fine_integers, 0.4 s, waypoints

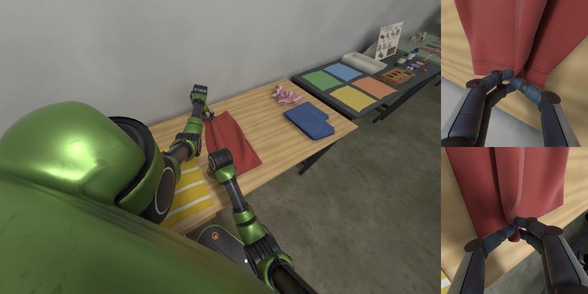R 392 207 853, 50 -17 -85, 67 -55 50, 0, tips 0 -6 141, 12 7 144, -12 7 145. L 676 529 847, 47 -21 -86, -71 48 -51, 0, tips 0 3 142, 12 -9 146, -12 -1 144. Base. Head 34 54. Camera 94 44 1559, 48 33 -81, 57 -82 0
39207,20674,85301,24066,12177,5381,0,0,-645,14141,1152,732,14431,-1151,746,14467,67554,52889,84702,-13191,24117,-6004,0,0,276,14229,1152,-902,14576,-1151,-127,14440,0,0,0,6011,9487

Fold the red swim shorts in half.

38892,20732,83810,23763,12049,5054,0,0,664,13429,1151,-402,13860,-1151,-559,13848,67437,53065,83831,-13320,24074,-6470,0,0,-1298,13345,1152,684,13879,-1151,1050,13849,-1,4,1,6004,9488
